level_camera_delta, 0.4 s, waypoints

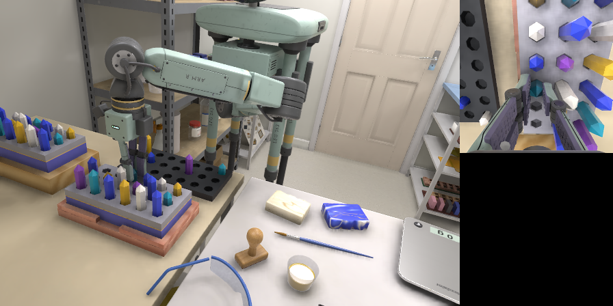R -183 380 596, 0 100 0, -37 0 -93, 16. Base. Camera 1370, 4 47 88, 100 -9 0

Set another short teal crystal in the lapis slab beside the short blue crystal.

R500504500500500500515 B500500500
